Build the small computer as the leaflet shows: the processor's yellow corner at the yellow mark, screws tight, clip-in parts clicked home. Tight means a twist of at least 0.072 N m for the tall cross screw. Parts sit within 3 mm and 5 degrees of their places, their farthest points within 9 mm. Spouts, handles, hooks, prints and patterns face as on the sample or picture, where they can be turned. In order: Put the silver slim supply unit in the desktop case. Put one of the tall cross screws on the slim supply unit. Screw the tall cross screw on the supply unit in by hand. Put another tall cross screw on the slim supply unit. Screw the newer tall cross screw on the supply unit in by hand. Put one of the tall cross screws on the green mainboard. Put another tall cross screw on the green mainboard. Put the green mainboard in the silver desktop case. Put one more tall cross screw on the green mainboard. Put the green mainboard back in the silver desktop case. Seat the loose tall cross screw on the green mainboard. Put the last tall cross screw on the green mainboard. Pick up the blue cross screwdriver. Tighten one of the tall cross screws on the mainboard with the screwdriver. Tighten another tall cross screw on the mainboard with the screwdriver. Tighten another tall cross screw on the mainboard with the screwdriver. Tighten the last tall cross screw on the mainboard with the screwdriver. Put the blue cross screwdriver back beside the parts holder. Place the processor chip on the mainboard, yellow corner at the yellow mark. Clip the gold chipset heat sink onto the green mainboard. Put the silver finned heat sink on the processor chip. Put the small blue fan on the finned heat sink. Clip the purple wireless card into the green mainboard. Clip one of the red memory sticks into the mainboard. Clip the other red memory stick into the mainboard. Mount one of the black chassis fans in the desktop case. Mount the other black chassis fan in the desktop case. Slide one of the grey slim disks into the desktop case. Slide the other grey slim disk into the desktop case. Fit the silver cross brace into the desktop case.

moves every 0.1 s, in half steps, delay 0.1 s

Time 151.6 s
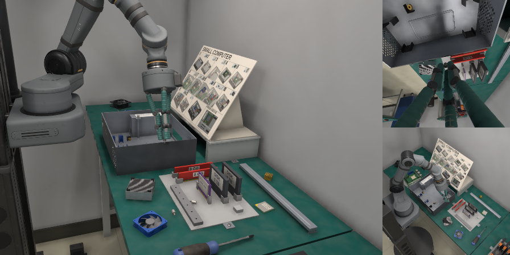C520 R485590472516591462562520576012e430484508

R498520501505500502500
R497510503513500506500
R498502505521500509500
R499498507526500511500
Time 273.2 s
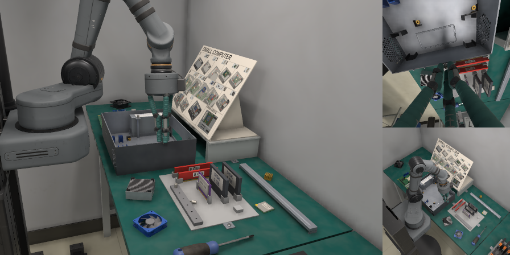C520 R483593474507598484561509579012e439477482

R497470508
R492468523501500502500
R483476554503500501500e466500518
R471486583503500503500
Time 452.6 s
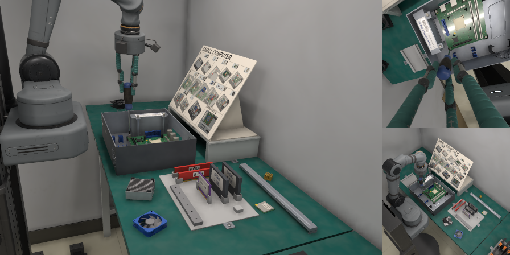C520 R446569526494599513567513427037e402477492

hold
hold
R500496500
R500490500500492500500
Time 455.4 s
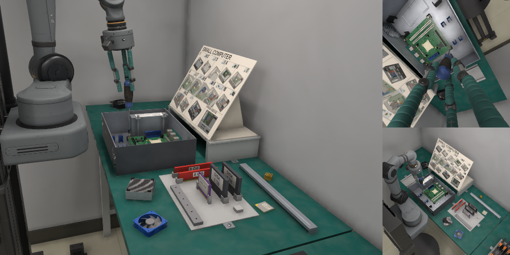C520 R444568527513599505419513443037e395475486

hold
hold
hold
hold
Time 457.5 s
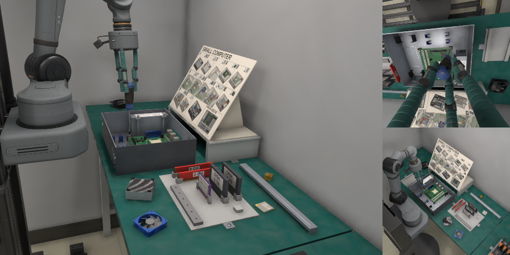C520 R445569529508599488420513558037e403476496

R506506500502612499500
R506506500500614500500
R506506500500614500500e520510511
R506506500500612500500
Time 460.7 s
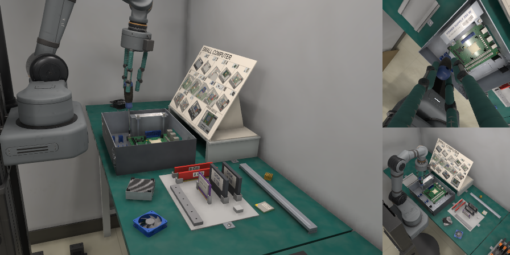C520 R447568528487599497586513549036e411478499

R495500504502384499500
R494500502502384499500
R496498500502386499500
R496498500500386500500e474498495
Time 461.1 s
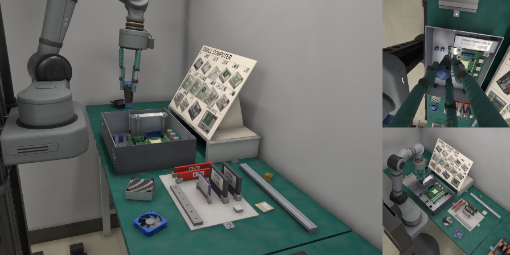C520 R447568529494599489519512597036e410478500

R495500498500386500500
R493500499500384500500
R495498498500384500500
R496498495500384500500
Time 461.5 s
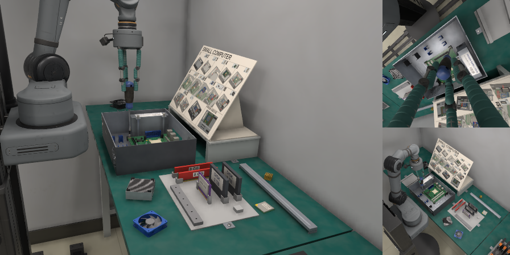C520 R446568529504599488439512579036e404477498

R498500494502384499500
R498500494502386499500
R500498496500386500500e479496474
R502498495500384500500
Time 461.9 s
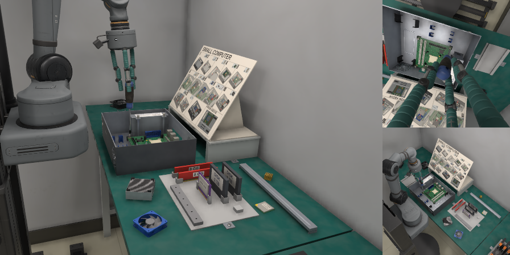C520 R445568528512599496401512506036e398475491

R502498495499384498500
R503498497499392498500
R503500497500432500500
R500500500500474500500
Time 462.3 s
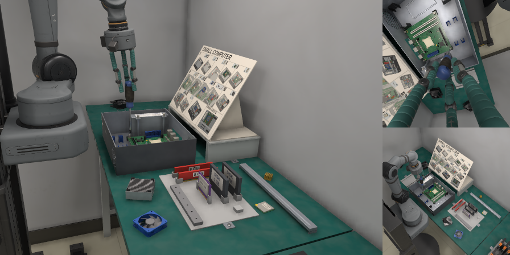C520 R445568527511599506429513430036e396475486

hold
hold
R500500500
hold
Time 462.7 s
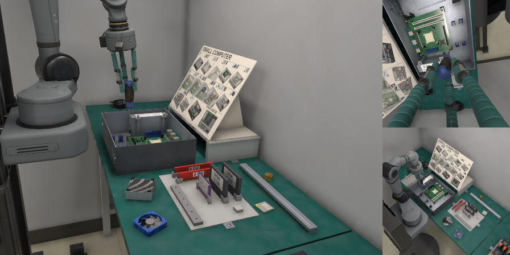C520 R445568527510599508438512423036e396475485

hold
R499502498
R499504496e494500507
R499508496e493500509
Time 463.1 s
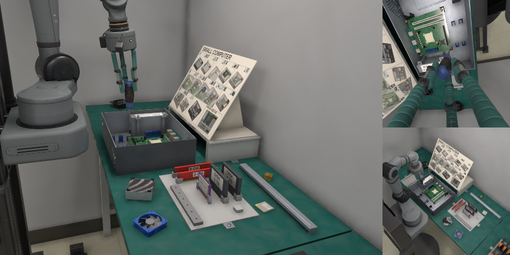C520 R445568527510599508438512423036e396475485

R499510498500508500500
R499508503498548501500
R499504503498592501500
R497504503498612501500
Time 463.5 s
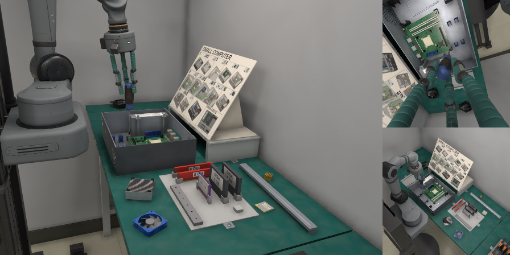C520 R445569527511599505421512440036e395475487

R499506503498616501500
R501506504498618501500
R501506504499618503500
R501506504498618501500
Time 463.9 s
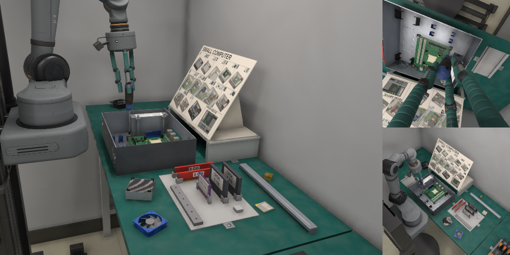C520 R445569528511599494403512520036e398475492

R503506503498618501500
R504506500499618503500
R504506500499618503500
R504506500498618501500
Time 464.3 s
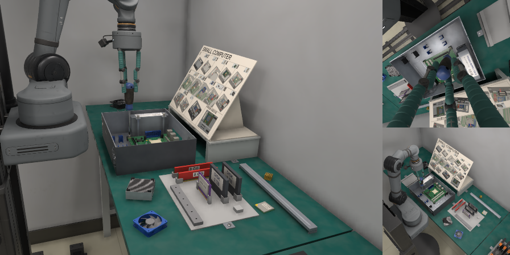C520 R446569529502599487452512587036e405477498

R504506499498618501500
R506506498500618500500
R505506496500618500500
R505506496498618501500
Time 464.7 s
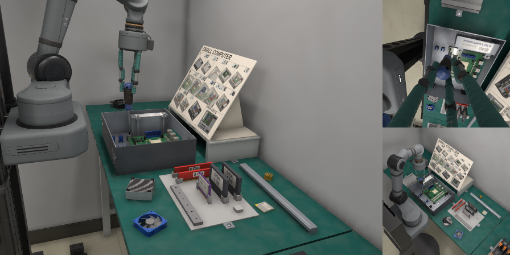C520 R447569528491599490534513593036e410478500

R505506496498618501500e501506493
R505506496498618501500
R502506495497618499500
R502506495497618499500
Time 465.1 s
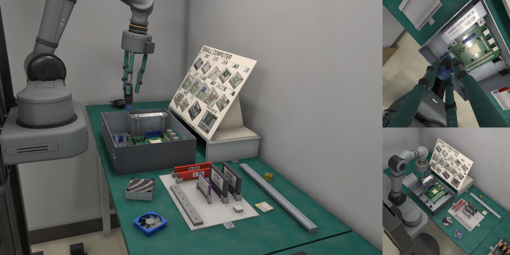C520 R447569528486599500593513534036e412479499

R502506495497618499500
R500506494496618500500
R498506494496610501500
R499506496498568501500
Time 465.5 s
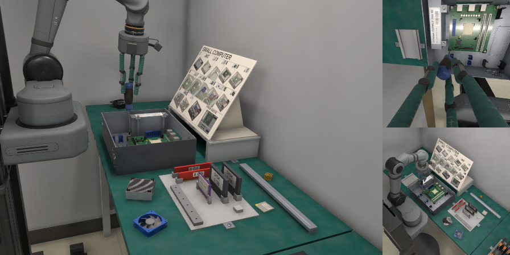C520 R447569527490599511586514452036e407477494

R500504500497526499500
hold
hold
hold
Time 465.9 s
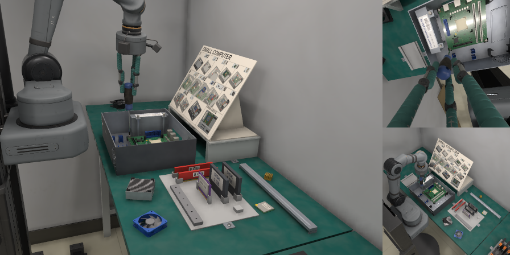C520 R447569527492599512574513435036e404477492

R501498497
R502490499498492501500
R503490501498452501500
R501496504500410500500
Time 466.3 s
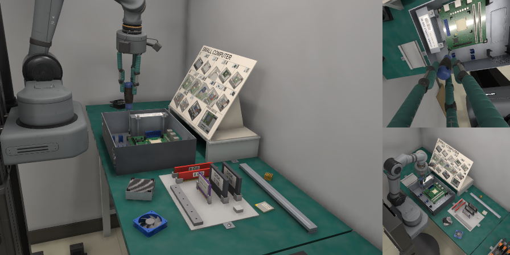C520 R447568526492599511578513439036e404477492

R502500506502388499500
R500500506502384499500
R500500504502384499500
R498500505502386499500e509510518
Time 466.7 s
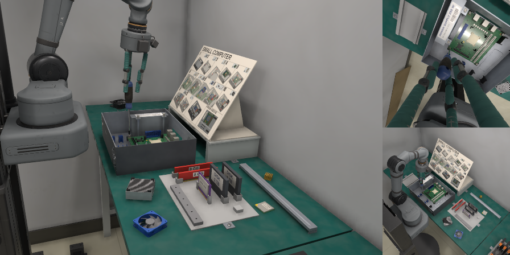C520 R447568527486599501598513516036e410477496

R498500505502386499500
R495500504502384499500
R497500503502384499500
R496500501503384501500
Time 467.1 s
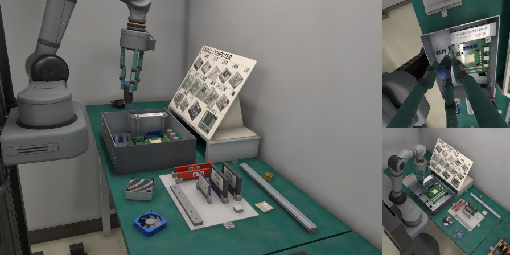C520 R447568528490599491552513584036e411479500

R496500500503386501500
R496500500502386499500
R496500500502384499500
R495498498502384499500
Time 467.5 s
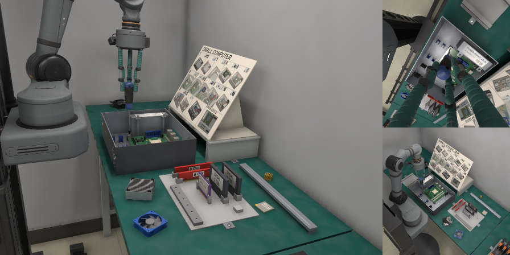C520 R446568528499599488471512595036e408478499

R495498498502386499500e469494482
R497498497500386500500
R497500497499384498500
R499500496501384497500
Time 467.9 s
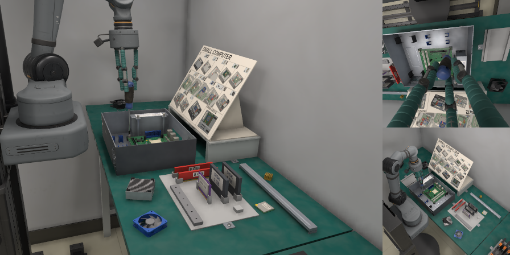C520 R445568528509599492409511540036e401476495

R500498494500386500500
R500498494500384500500
R503500497500384500500
R503500497500392500500e492502486
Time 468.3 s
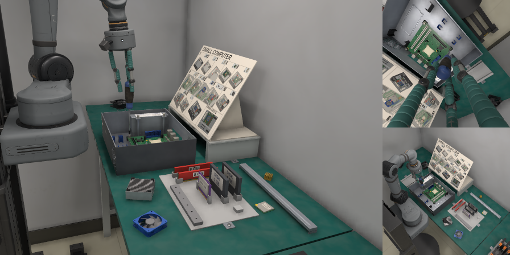C520 R445568527512599502410512458036e397475488

R503498497500432500500
R500498500
R500500500499496498500
R500500500
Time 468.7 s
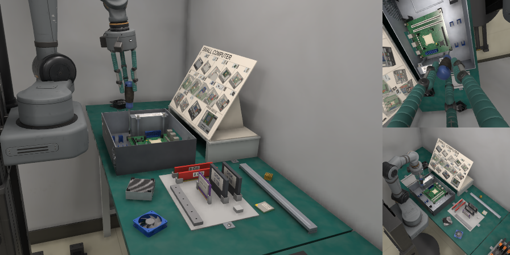C520 R445568526510599507434512426036e396475486

hold
hold
R501500502
R499500503
R499506503
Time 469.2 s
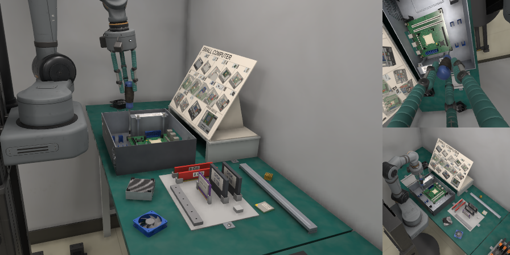C520 R445568526510599506434512425036e396475486

R498512501500502500500
R498510501501538502500
R499504503501584502500
R498504505498610501500
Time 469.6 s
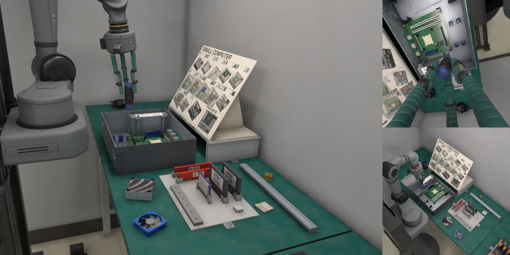C520 R445569527511599506427512433036e396475487

R498504505498616501500
R501504504499616503500
R503504501501616502500
R503504501501618502500
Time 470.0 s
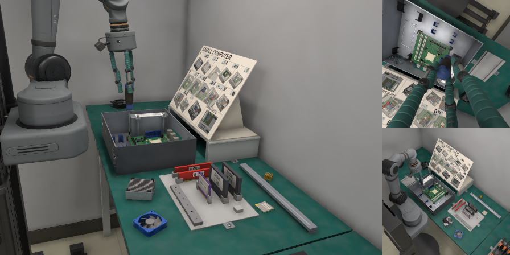C520 R445569528511599495401511508036e399476492

R503504501498618501500
R503504503498618501500
R504506500498618501500
R504506499499618503500
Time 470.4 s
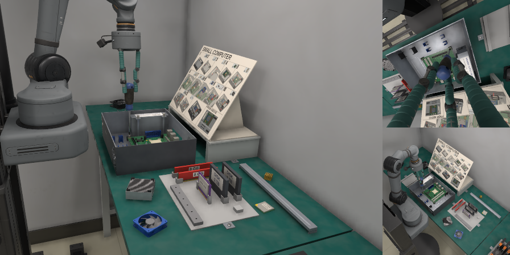C520 R446569529503599488441512580036e405477498

R504506499499616503500
R504506499498616501500
R503506497498618501500e512508502
R502504495498618501500
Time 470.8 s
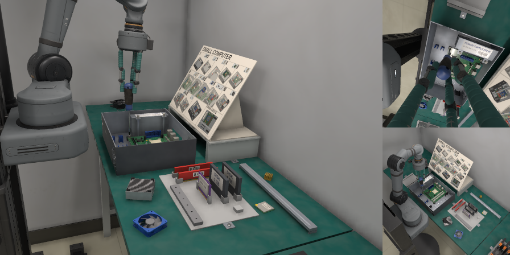C520 R447569529493599489522512597036e410478500

R502504495498618501500
R502504495498616501500
R502504495499618503500
R500504496498618501500
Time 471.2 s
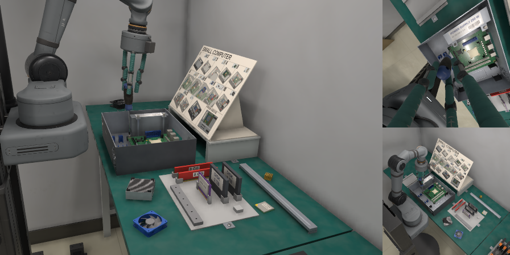C520 R447569528487599498588513546036e411478498

R500504496498616501500
R499504496496616501500
R499504496496614501500
R499504498498578501500
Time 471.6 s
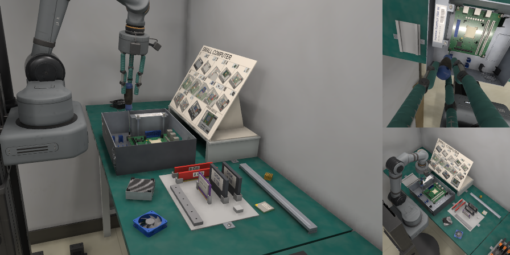C520 R447570527489599509592513464036e407477494

R499504498498534501500
hold
hold
hold
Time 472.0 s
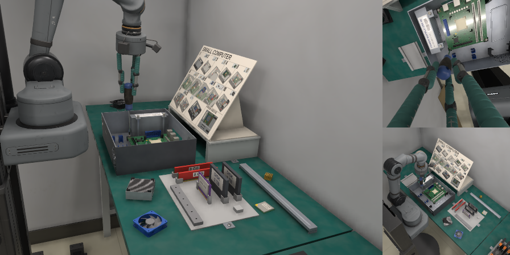C520 R447570527493599512574513434036e404477493

hold
R500496500
R500490500500492500500
R503490501500452500500
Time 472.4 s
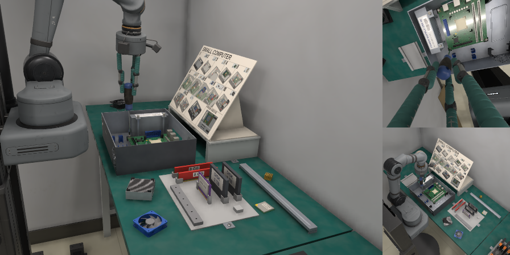C520 R447569527493599511574513434036e404477492

R503496503500408500500
R504500505500388500500
R500500506502386499500
R498500505502384499500e515510520
